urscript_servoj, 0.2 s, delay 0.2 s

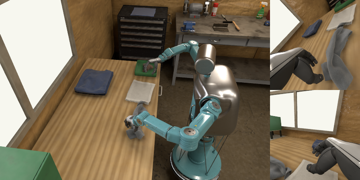R joints 108 82 -88 132 68 -34 75, 504 -205 1032, 20 65 -73, 97 -3 25, 39, tips 15 20 124, 21 74 125, 4 74 125. L joints 124 65 -118 103 98 -41 -3, 562 289 915, 3 -1 -100, -79 61 -3, 40, tips 15 -20 124, 21 -74 125, 4 -74 125. Torso joints 211. Base. Camera 409 1161 1979, 12 -76 -64, -99 -16 1
servoj([1.8803, 1.4332, -1.5439, 2.3075, 1.1946, -0.5978, 1.3066]) # right
rq_move(150) # right
set_thumb([0.015, 0.020, 0.124]) # right
set_index([0.021, 0.074, 0.125]) # right
set_middle([0.004, 0.074, 0.125]) # right
servoj([2.1692, 1.1338, -2.0620, 1.8025, 1.7177, -0.7201, -0.0473]) # left
rq_move(150) # left
set_thumb([0.015, -0.020, 0.124]) # left
set_index([0.021, -0.074, 0.125]) # left
set_middle([0.004, -0.074, 0.125]) # left
set_torso([0.211])
set_base([0.000, 0.000, 0.0000])

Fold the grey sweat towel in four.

servoj([1.8790, 1.4334, -1.5449, 2.3069, 1.1940, -0.5959, 1.3062]) # right
rq_move(151) # right
servoj([2.0442, 1.0374, -1.9935, 1.6113, 2.0174, -0.7787, -0.5439]) # left
rq_move(158) # left
set_index([0.022, -0.073, 0.125]) # left
set_middle([0.004, -0.072, 0.125]) # left
